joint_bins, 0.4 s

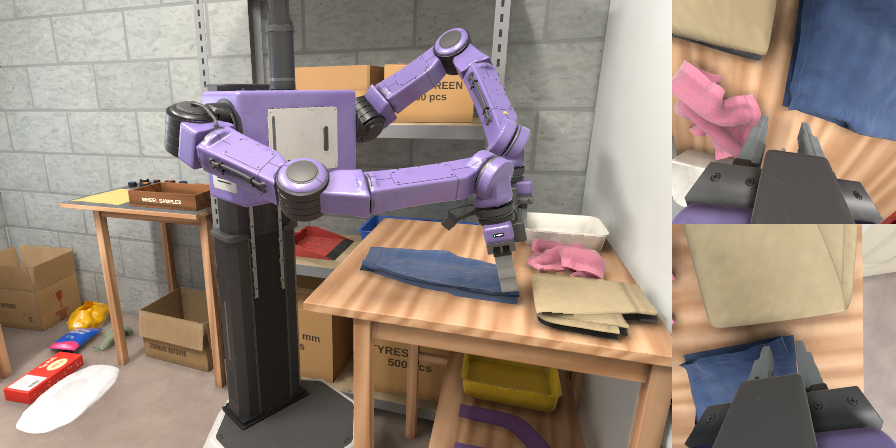R joints 68 -11 113 52 -100 -99 56, 582 130 42, 22 13 -97, 52 -85 0, 34. L joints 141 36 18 110 -46 -56 -5, 493 288 81, 7 4 -100, -85 -52 -9, 44. Torso joints 707. Base. Camera 975 -654 393, -72 64 -28, 66 75 -1

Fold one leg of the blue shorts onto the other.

127 127 124 124 127 134 125 91 128 128 128 128 128 128 128 119 128 128 128 128
